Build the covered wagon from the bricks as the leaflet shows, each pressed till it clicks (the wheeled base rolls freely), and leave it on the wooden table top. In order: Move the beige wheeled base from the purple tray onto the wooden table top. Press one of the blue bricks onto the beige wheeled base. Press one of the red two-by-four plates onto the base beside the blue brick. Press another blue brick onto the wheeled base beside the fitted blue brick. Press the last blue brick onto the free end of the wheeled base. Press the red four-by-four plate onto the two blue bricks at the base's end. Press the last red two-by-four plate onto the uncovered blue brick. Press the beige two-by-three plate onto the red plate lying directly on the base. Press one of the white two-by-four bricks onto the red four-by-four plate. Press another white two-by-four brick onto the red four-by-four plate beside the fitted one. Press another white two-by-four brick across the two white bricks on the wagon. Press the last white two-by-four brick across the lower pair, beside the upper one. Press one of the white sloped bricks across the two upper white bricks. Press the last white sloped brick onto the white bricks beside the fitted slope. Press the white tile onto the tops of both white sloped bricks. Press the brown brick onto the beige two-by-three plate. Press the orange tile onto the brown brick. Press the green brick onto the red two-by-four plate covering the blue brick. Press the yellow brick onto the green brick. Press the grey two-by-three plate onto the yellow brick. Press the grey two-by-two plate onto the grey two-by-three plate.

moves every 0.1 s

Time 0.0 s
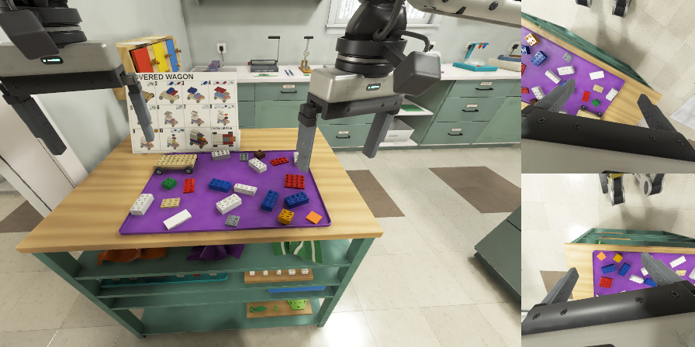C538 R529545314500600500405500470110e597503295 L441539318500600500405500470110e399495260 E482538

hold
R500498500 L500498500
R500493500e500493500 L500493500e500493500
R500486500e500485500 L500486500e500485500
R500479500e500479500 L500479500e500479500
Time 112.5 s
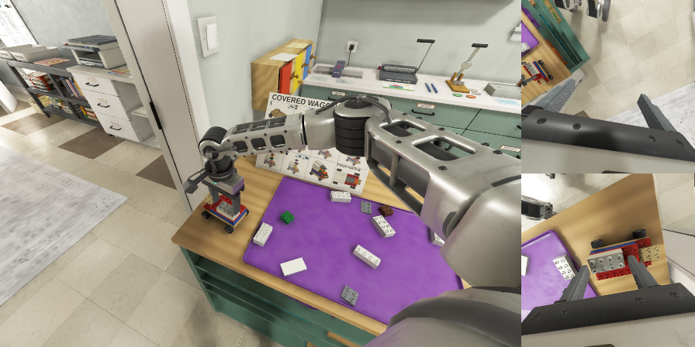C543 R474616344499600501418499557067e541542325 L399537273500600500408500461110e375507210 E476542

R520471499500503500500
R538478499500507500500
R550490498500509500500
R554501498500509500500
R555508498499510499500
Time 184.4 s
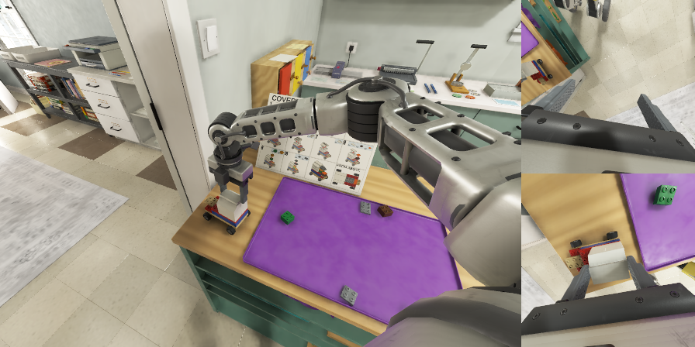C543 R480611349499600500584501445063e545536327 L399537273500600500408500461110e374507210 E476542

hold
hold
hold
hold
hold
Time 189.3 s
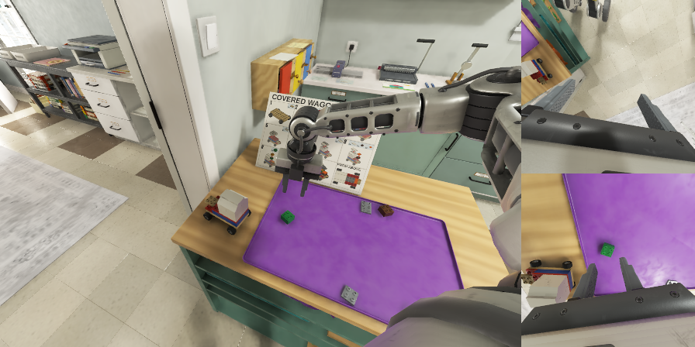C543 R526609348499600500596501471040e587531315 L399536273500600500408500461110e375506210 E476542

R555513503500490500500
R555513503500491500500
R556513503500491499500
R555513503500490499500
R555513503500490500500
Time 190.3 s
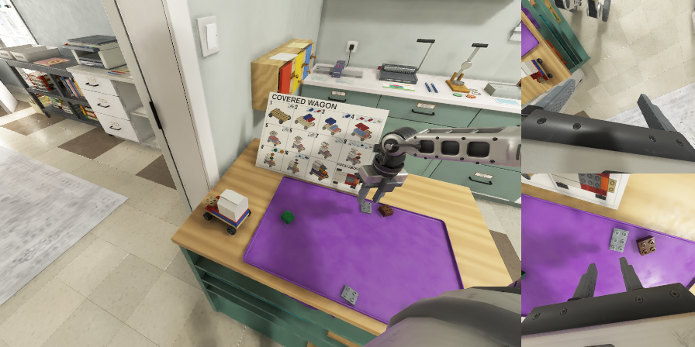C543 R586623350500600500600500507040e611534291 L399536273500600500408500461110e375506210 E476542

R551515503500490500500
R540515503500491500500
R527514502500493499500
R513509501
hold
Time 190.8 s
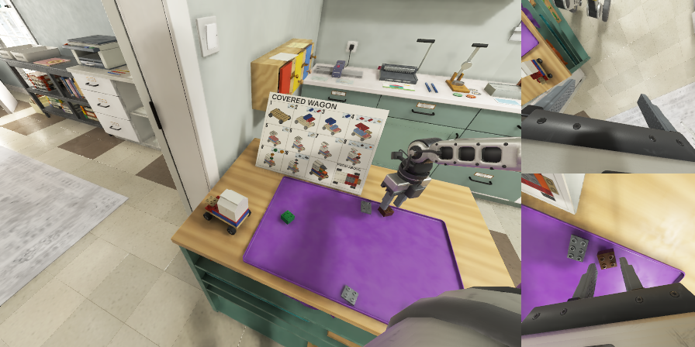C543 R604630351500600500598500520040e611535291 L399536273500600500408500461110e375506210 E476542

hold
hold
hold
R499503501500500500504e498497504
R498507501
R498511501
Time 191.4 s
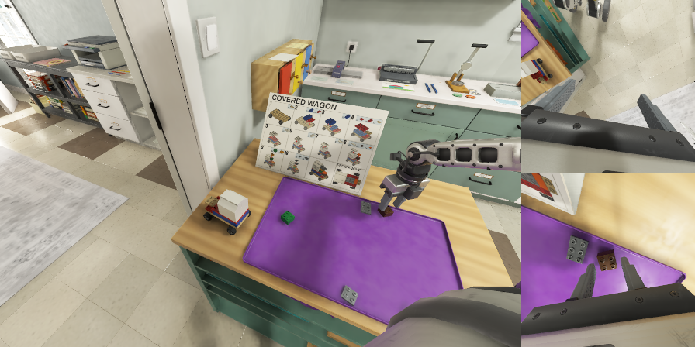C543 R604632352500600500598500520044e610536293 L399537273500600500408500461110e375507210 E476542

R499515500
R500511500
R500505500
R500501500
hold
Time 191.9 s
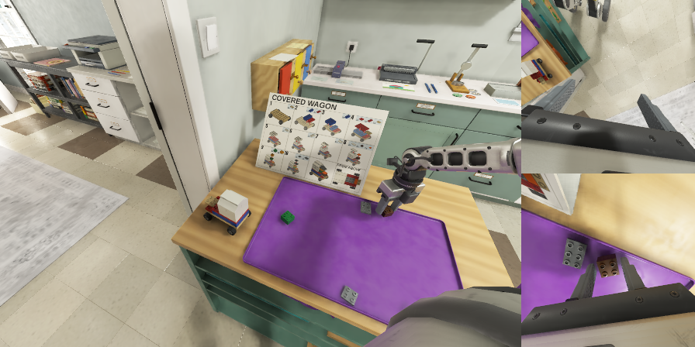C543 R603636352500600500598500520044e608537295 L399537273500600500408500461110e375507210 E476542

R500500500500500500460
R500500500500500500460
R500500500500500500468
hold
R499498500
R493488500500498500500
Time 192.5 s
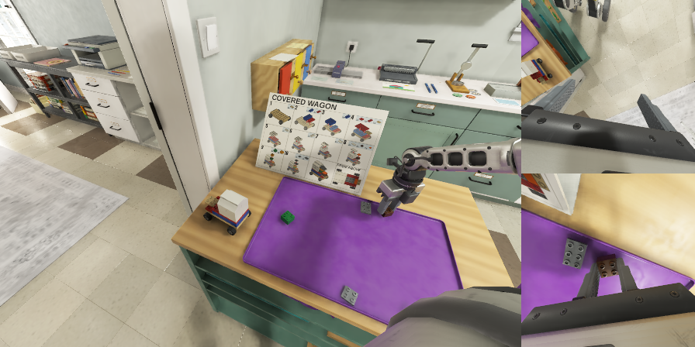C543 R603636351500600500598500520030e608537295 L399537273500600500408500461110e375507210 E476542

R484478500500497500500
R468474500500494500500
R455476499500492500500
R447480497500492500500
R445484495500492501500
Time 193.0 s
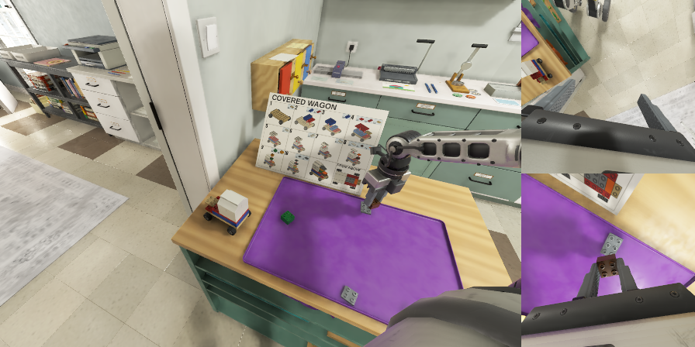C543 R588625351500600500596500530030e610534293 L399537273500600500408500461110e375507210 E476542

R445485494500492501500
R446485494499492500500
R445485493499491500500e485495520
R445486492500491500500e482495521
R446486492500492500500e480494522
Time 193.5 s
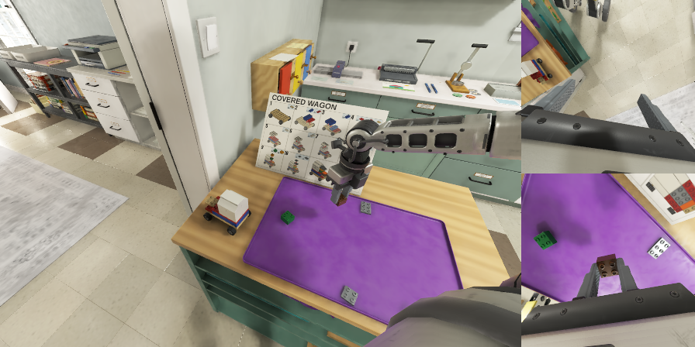C543 R559617349500600500590500544030e603533302 L399537273500600500408500461110e375507210 E476542

R446486492500492500500
R445485493500491501500
R445485494500491501500
R446485494500492500500
R445485495500492500500e461493523
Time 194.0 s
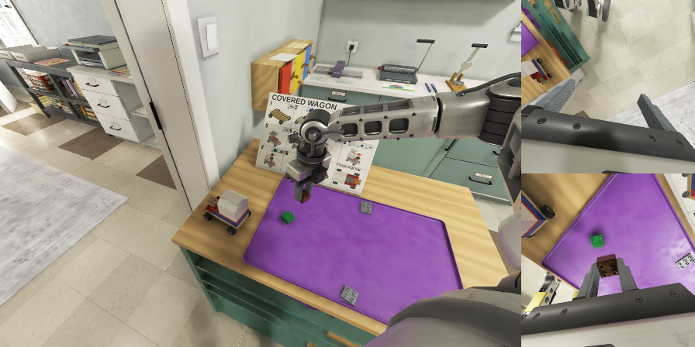C543 R529609345500600500582500558030e588531315 L399537273500600500408500461110e375507210 E476542

R445485497500492500500e459492521
R445485498500492500500e455494519
R445484500500492501500e453494516
R446484502500491501500
R446484506500491500500
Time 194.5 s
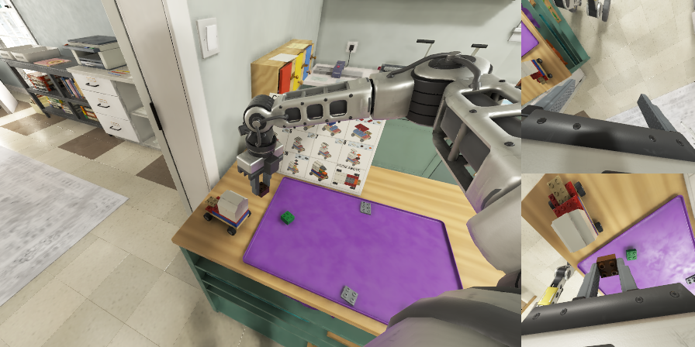C543 R497600345500600500571500571030e564527324 L399537273500600500408500461110e375507210 E476542

R446484509500492500500
R447483512500492501500
R449485516500491501500
R452493521500491500500
R456504523501493500500
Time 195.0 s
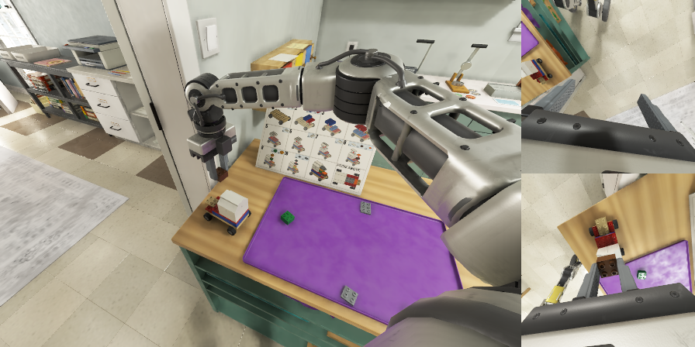C543 R469593353500600499558501581030e535527325 L399537273500600500408500461110e375507210 E476542

R469525518501495500500
R485544511
R496552505
R500548503
R501540501
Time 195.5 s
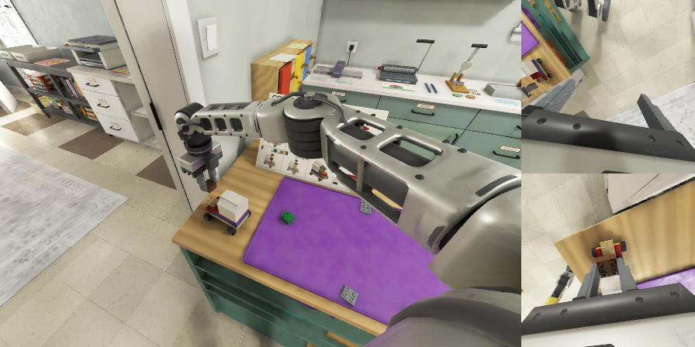C543 R460612358500600499555500584030e519541320 L399537273500600500408500461110e375507210 E476542

R501531501
R501521500
R500513500
R500506500
hold
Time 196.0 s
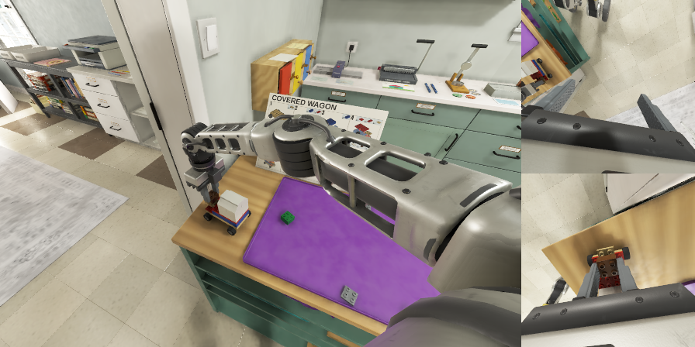C543 R460623358500600500555500584030e516547318 L399537273500600500408500461110e375507210 E476542

hold
R503502498501500501500
R505503496
R505504497
R503503498
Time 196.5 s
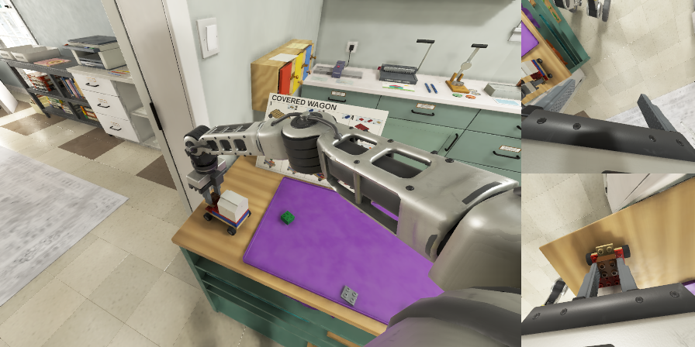C543 R462624357499600501555500584030e520546319 L399537273500600500408500461110e375507210 E476542

R501504499
R500504500
R500506499
R501508499
R502511498499499499500
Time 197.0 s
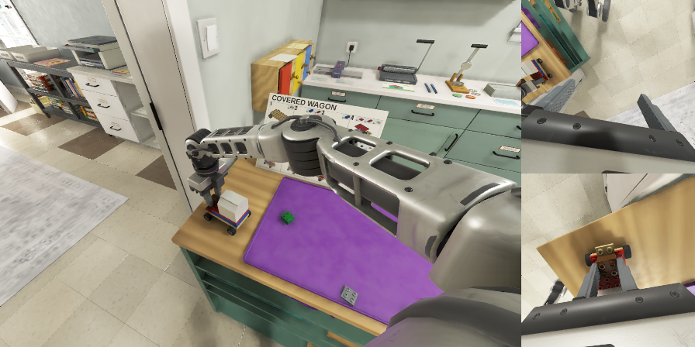C543 R462626357499600501555500584030e520548319 L399537273500600500408500461110e375507210 E476542

R502512498
hold
R502512498499500500500
hold
hold
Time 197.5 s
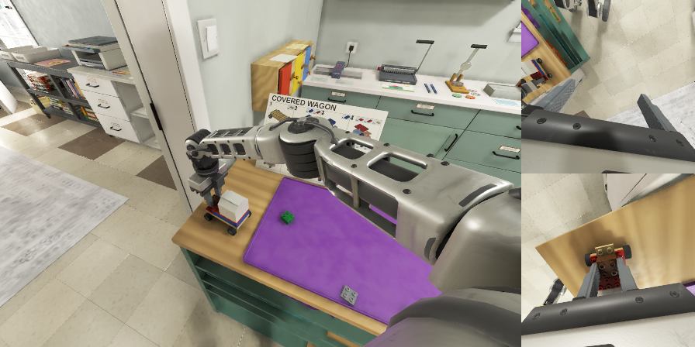C543 R462626357500600500555500584030e519548319 L399537273500600500408500461110e374507210 E476542

hold
R500506499500500501500
R500501500501500501511
R499500501
hold
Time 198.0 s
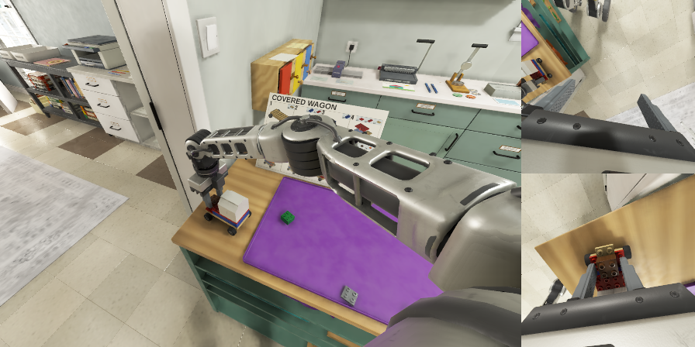C543 R463626357500600501555499584041e520548319 L399537273500600500408500461110e375507210 E476542

hold
R500497499
R501486500
R501471501
R500457500
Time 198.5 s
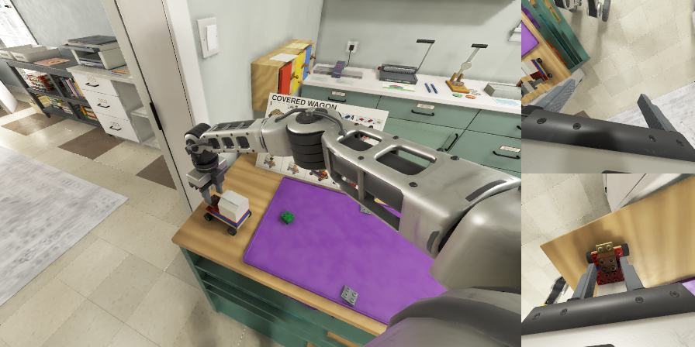C543 R463620357499600501555499584041e522544321 L399537273500600500408500461110e375507210 E476542

R503450498499499500500
R516455492499497500500
R530467486500495500500
R542486481500493500500e551481510 Le501500500
R548502477499491499500
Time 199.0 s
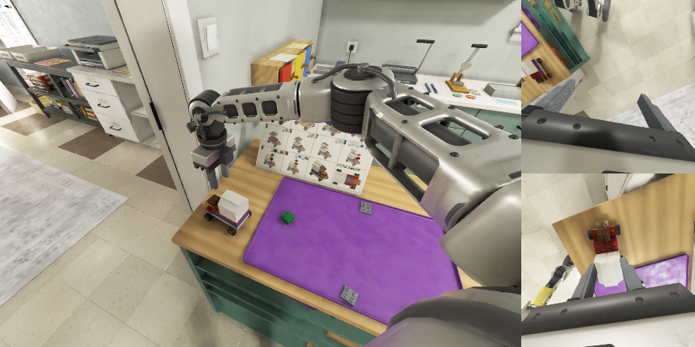C543 R473600351499600501549499587041e540530326 L399537273500600500408500461110e375506210 E476542

R551510475499491499500
R550511476499491500500
R550512476499491500500
R550512476500491499500
R550511475500491499500
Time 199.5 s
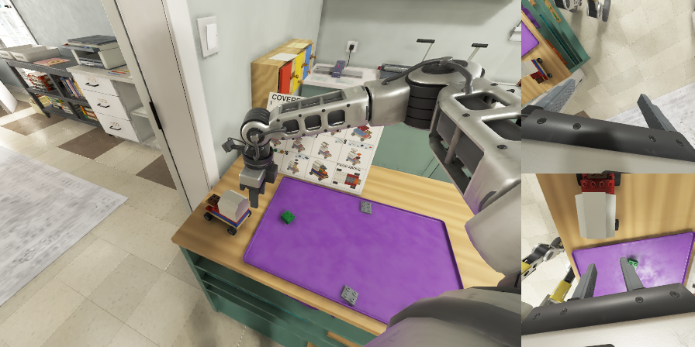C543 R497605339499600501535500594041e568529323 L399537273500600500408500461110e375506210 E476542

R549510475499491500500
R550510475499491500500
R550510476500491499500
R550509476500491499500
R549509475499491500500
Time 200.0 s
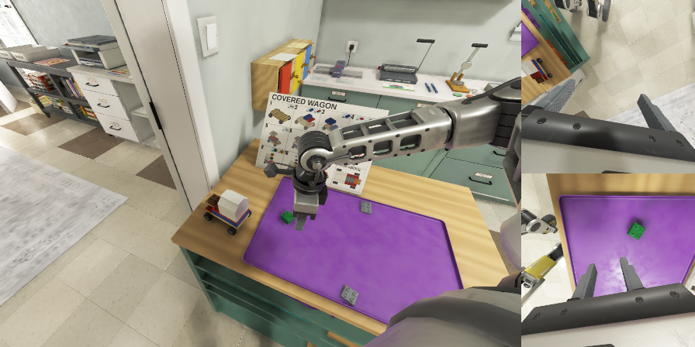C543 R524610326499600501519499598041e594531310 L399537273500600500408500461110e375506210 E476542

R549509474499491500500
R549509474500491499500
R549509474500491499500
R548509473500491499500
R548508472500491500500
